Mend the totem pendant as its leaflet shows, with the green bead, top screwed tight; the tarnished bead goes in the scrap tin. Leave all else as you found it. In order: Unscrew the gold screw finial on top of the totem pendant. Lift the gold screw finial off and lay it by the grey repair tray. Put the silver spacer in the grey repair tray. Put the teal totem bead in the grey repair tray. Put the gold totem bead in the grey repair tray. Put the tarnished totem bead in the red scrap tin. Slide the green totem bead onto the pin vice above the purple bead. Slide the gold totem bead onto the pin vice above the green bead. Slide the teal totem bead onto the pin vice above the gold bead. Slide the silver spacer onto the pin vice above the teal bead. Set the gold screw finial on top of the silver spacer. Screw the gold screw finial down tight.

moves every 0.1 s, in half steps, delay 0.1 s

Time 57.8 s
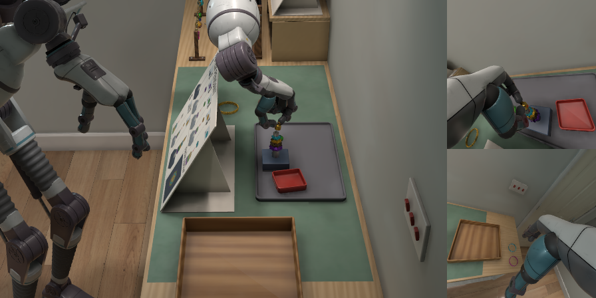C534 R449679535501600500585499448119t521486652i530630654m506630655e331686526 L537751655500600501415500447000t525457632i527428635m509445582e496667751

L553494501498588501500t500495498i501504498m500499497e483496585
L563512502497588499500i501505498e483510580
L564526499496588500500t501495498i501506497e484516567
L552550502498590501500m500500499e486528556
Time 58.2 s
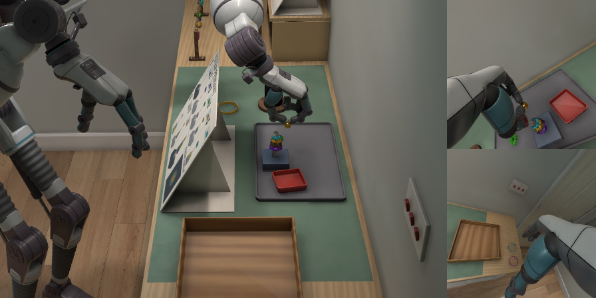C534 R449678535501600500585499448119t521486652i530630654m506630655e331685526 L546750655500600502400500506000t525457633i527428636m509444580e493665766

L543554501496588500500t501494498e491514534
L529552500496576500500e494510520
L516548499496562500500e498514508
L511544498496556500500
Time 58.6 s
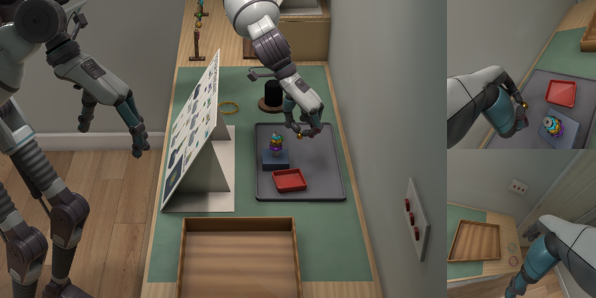C534 R449679535501600500585499448119t521486652i530630654m506630655e330686526 L555760655500600502421498561000t525457633i527428636m509444579e491668772

L508544497496554500500
L508540497497552499500
L505540497498550501500
L503540498498548501500e502580492
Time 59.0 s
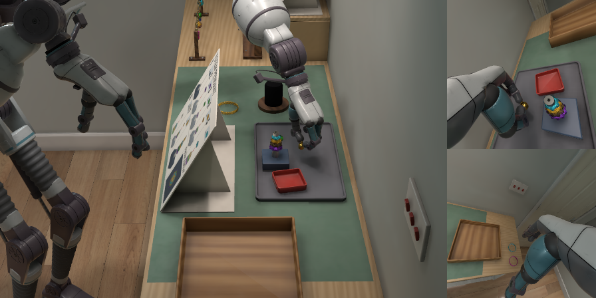C534 R449678535501600500585499448119t521486652i530630654m506630655e331686526 L557770655501600501454499589000t525457633i527428636m509444579e492677770

L502544499498546501500e497588492
L501546502498538501500e497570488
L502536499498522501500
L500530500
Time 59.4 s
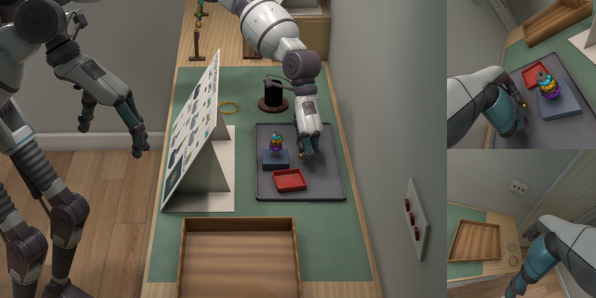C534 R449678535501600500585499448119t521486652i530630654m506630655e331685526 L557778654500600500482500598000t525457633i527428636m509444579e492691768

L498520501
L500512500t500497498i501504498
Lt500497499m500500501
Lt500496498
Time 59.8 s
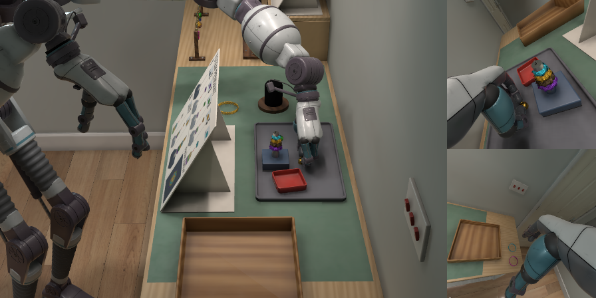C534 R449678535501600500585499448119t521486652i530630654m506630655e331686526 L557781654500600500483500599000t525457633i527428635m509444579e492692767

Lt500496499
Lt500496498
L500500500
Lt500495498
Lm500500499
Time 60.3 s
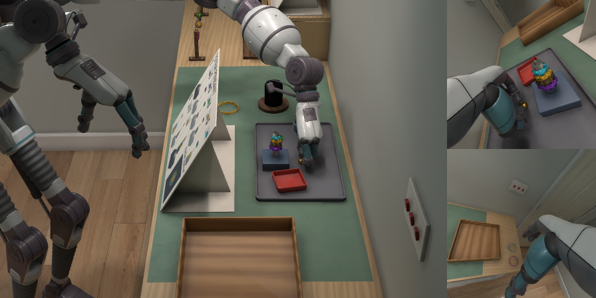C534 R449679535501600500585499448119t521486652i530630654m506630655e331686526 L557782654500600500483500599000t525457633i527428635m509444580e492692767

hold
Lt500497499i500503499
Lt500499500i500501500m500500501
Lt500501500i500499500m500500501
hold
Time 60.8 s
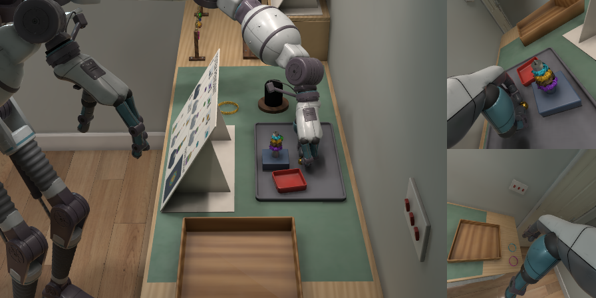C534 R449678535501600500585499448119t521486652i530630654m506630655e331686526 L557782654500600500483500599000t525457633i527428635m509444579e492692767

Lt500502500i500498500
Lt500504500i499495500m500501505
Lt500505500i499494500m500500507
Lt500503500m500500507
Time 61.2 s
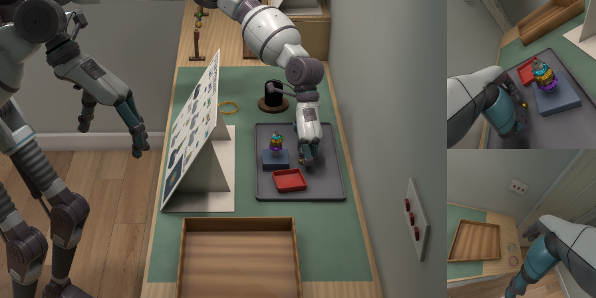C534 R449678535501600500585499448119t521486652i530630654m506630655e331686526 L557782654500600500483500599006t524461633i526424635m509445584e492692767

Lm500500507
Lm500501506
hold
hold
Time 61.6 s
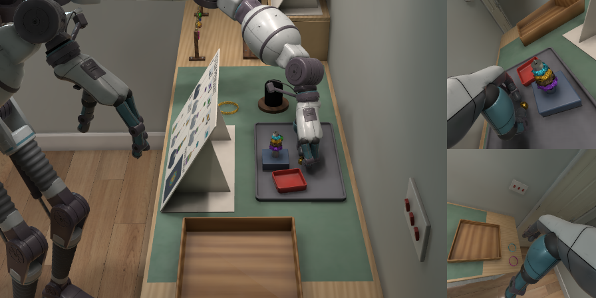C534 R449678535501600500585499448119t521486652i530630654m506630655e331686526 L557782654500600500483500599008t524462633i526421635m509446592e492692767

hold
L500494500t500504500i500497500
L500482500t500505500i500495500m499500501
L497452499
L496424500
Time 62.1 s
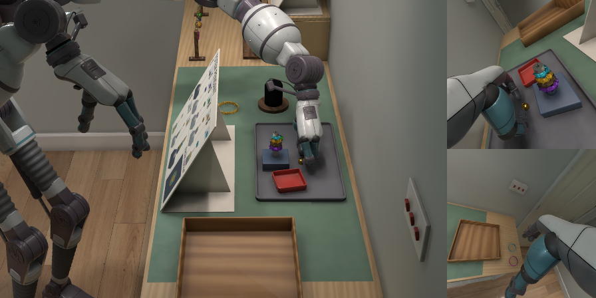C534 R449679535501600500585499448119t521486652i530630654m506630655e331686526 L557778654500600500483500599015t524466633i526417635m508446593e492691768

L491402501e500450519
L484398501e499446520
L468404499e494450528
L452420500
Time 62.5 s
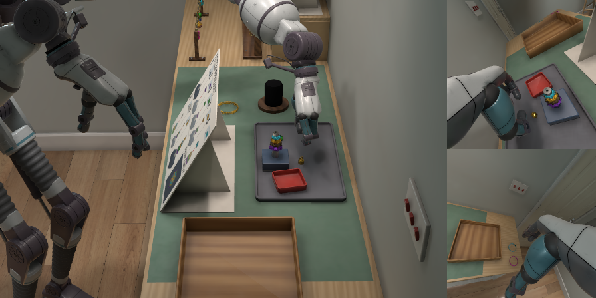C534 R449678535501600500585499448119t521486652i530630654m506630655e330685526 L553757654501600500483500599016t524467633i526416636m508446593e491681773

L436454501
L429486501
L442514502
L464520500
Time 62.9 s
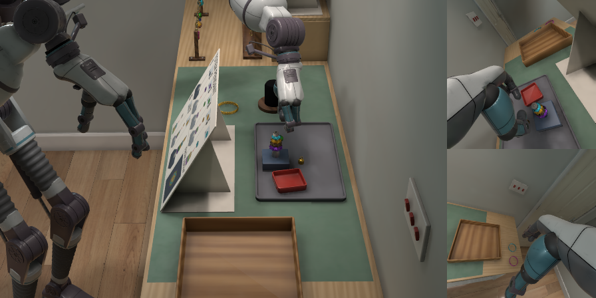C534 R449678535501600500585499448119t521486652i530630654m506630655e330685526 L540752654501600500483500598016t524467633i526416636m508446593e489678780

L483516499
L494508499
hold
hold
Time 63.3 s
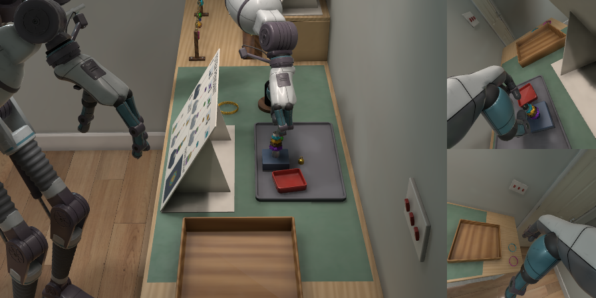C534 R449679535501600500585499448119t521486652i530630654m506630655e330685526 L538754654500600500483500599016t524467633i526416636m508446593e488678781

L496508498t500498500i500502500e502494496
L495518496t500495500i500505500
L495520496i500505500
L498514497i501505500
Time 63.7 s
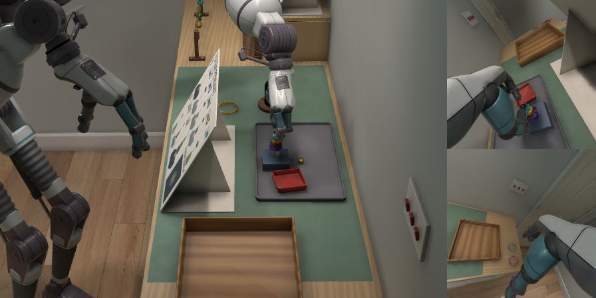C534 R449679535501600500585499448119t521486652i530630654m506630655e331686526 L538757654500600500483500599011t524464633i526419636m508446593e489678780

L497510499i501505500
L498506501t500499500i501505500
Lt500498500i500505500
Lt500497500i500505500
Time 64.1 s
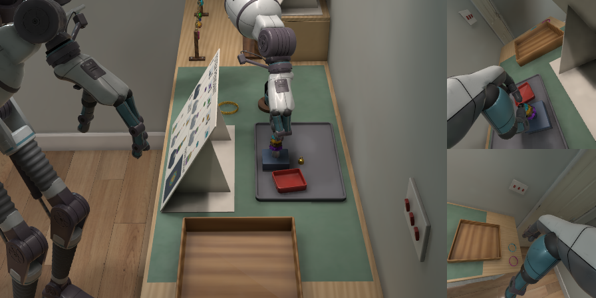C534 R449678535501600500585499448119t521486652i530630654m506630655e331686526 L537758653500600500483500599005t524461633i527426636m508446593e489679780

Lt499496500i500505500
Lt500496500i501505500
Lt500500499i500501499
Lt501497498i501503497m501500498
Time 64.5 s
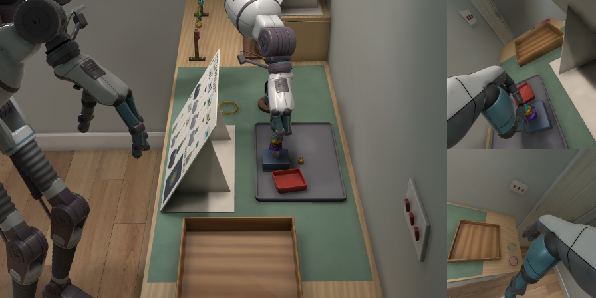C534 R449678535501600500585499448119t521486652i530630654m506630655e331686526 L537758653500600500483500599001t524459634i527430636m508446593e489679780

Lm501500496
L502502499t501495498i501505498
Lt500496499i500504499m500500496
L500496500t500497499m500500496
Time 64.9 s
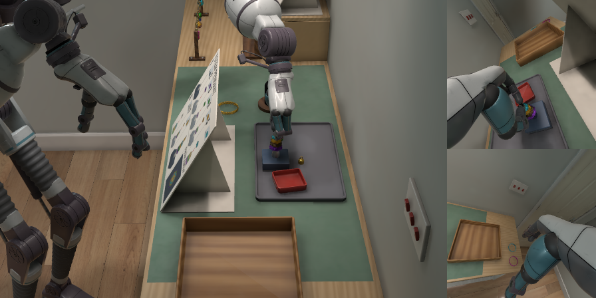C534 R449678535501600500585499448119t521486652i530630654m506630655e331686526 L537758653500600500483500599001t524459633i528429635m509446589e489679780

L500490500t500496499m500500496
L500478500m500500496
L503468501
L520464501
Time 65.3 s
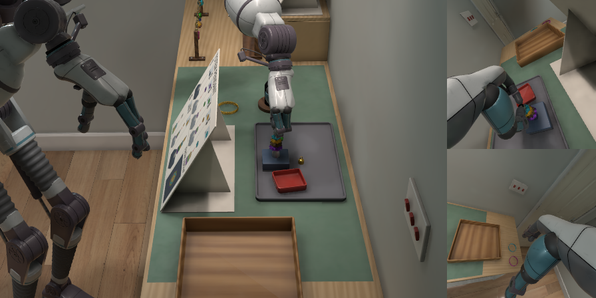C534 R449679535501600500585499448119t521486652i530630654m506630655e331686526 L537755653500600500483500599001t524459634i527430636m509446584e489678780

L543470503
L568494506e510502472
L585524507e512514464
L588550507t501496498m500499499e514528455
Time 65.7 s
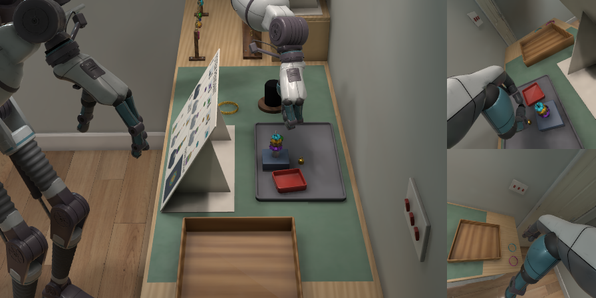C534 R449678535501600500585499448119t521486652i530630654m506630655e331685526 L550752654500600500483500599001t524459634i527430636m509446583e490678776

L581568507t501495498i501504498m500499498
L568578506i501505498m500499497
L555586505t501494497i501506497m500500497
L538588504t501493497e505544463
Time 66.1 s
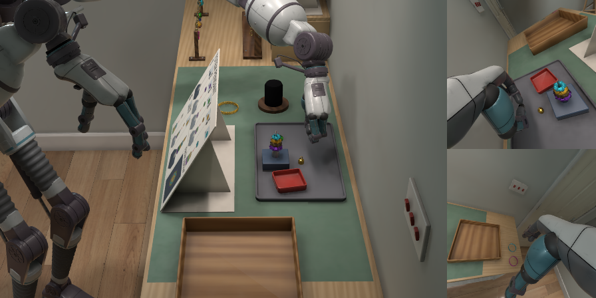C534 R449679535501600500585499448119t521486652i530630654m506630655e330685526 L563766656499600500483500599002t524459634i527430636m509444581e492685768

L520580501501500497500e501536476
L508562502m500500499e500526486
L503540501
L501520502t501495498i501505498
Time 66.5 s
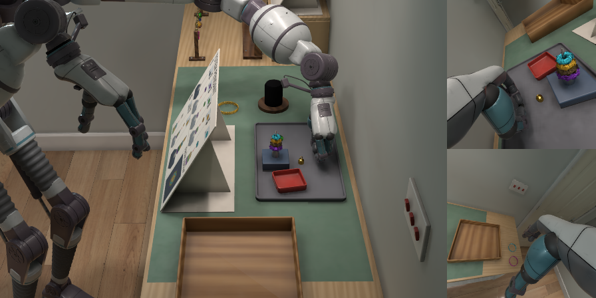C534 R449679535501600500585499448119t521486652i530630654m506630655e331686526 L567780656500600500483500599002t524459634i527430636m509445579e493693762

L500512500t500497498i500503498
Lm500500502
Lm500500503
hold
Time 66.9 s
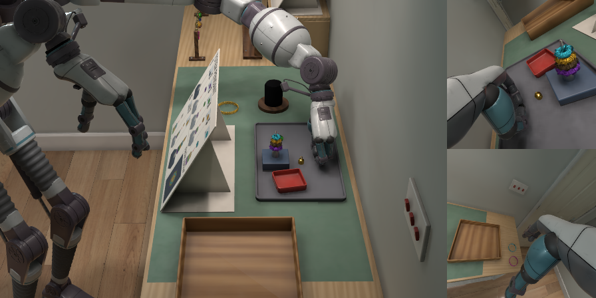C534 R449678535501600500585499448119t521486652i530630654m506630655e331686526 L567782656500600500483500599002t524460633i527430636m509445580e493695762

hold
Lt500498499i500501499
Lt501500500i500500501m500500499
Lt500501500i500499500
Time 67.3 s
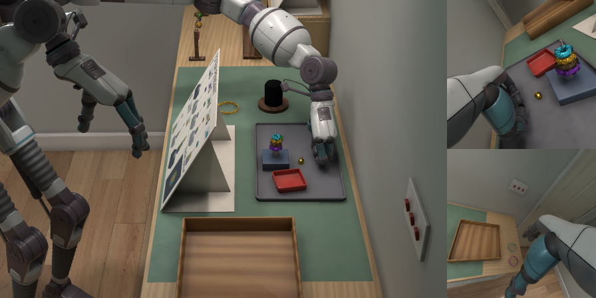C534 R449678535501600500585499448119t521486652i530630654m506630655e331686526 L567782656500600500483500599002t524460633i527430636m509445582e493695762

hold
Lt500502500i500498500
Lt500503500i499495500m500501503
Lt500504500i499493500m500501507
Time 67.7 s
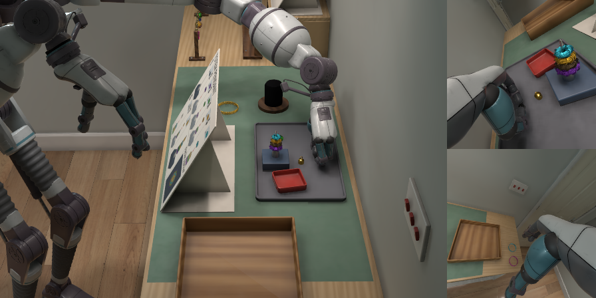C534 R449679535501600500585499448119t521486652i530630654m506630655e331686526 L567783656500600500483500599005t525461633i527427636m509445581e493695762

Lt500502500m500501509
Lt499500500m500500507
L500498500t500499500i500498500m500500505
L500490500t500503500i500495500
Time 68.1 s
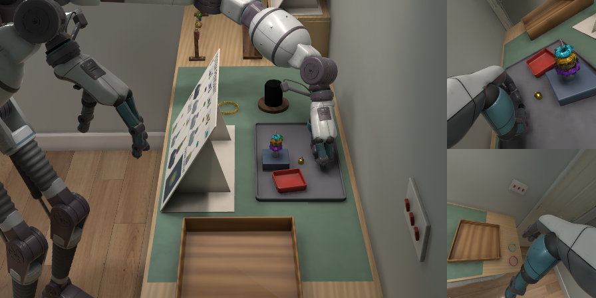C534 R449679535501600500585499448119t521486652i530630654m506630655e331686526 L567782656500600500483500599009t524463633i526422636m509446591e493695762

L497474499t500507500i499492500
L493446500t500509502i499491500
L483418499t500507501e499456527
L467404497t500503500e497444535
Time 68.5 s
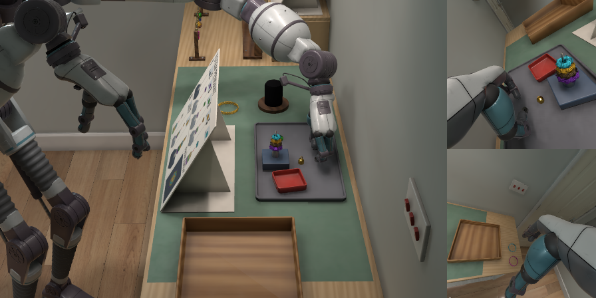C534 R449679535501600500585499448119t521486652i530630654m506630655e331686526 L566775656500600500483500599021t524470634i525413636m509446592e493693763

L447406496e494444542
L430416495t500500499m500500501e490452547
L421426492e487458546
L414450492e487466542
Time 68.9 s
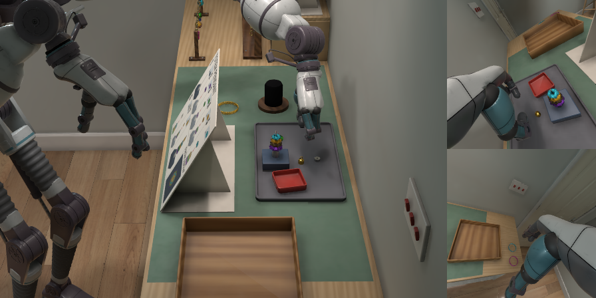C534 R449678535501600500585499448119t521486652i530630654m506630655e330685526 L553755655501600500483500599023t524472633i525411636m509446593e491679775

L415476493499500503500e488478536
L435504495
L462518496
L486520500
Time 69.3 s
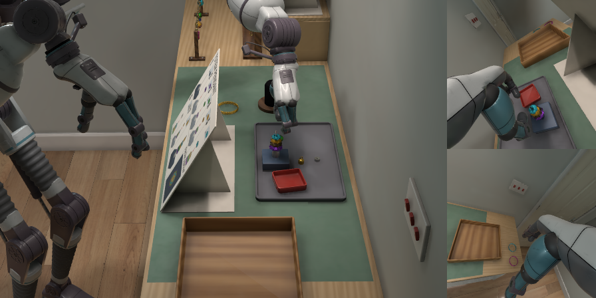C534 R449678535501600500585499448119t521486652i530630654m506630655e331686526 L540752654501600500483500598023t524472633i525411636m509446593e489676780

hold
hold
hold
L494514499t500498500i500502499
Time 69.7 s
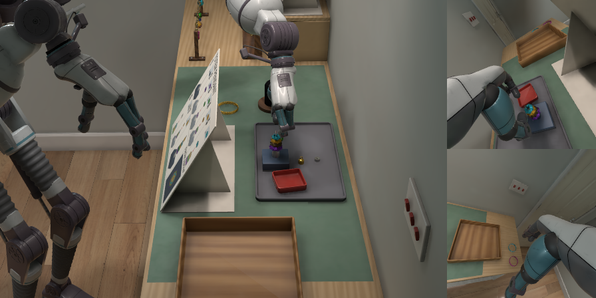C534 R449678535501600500585499448119t521486652i530630654m506630655e331686526 L539754654500600500483500599023t524472633i525411636m509446593e489677780

L492530498t500495500i500506500
L493536497
L497528499i501505500
L497518499i501505500
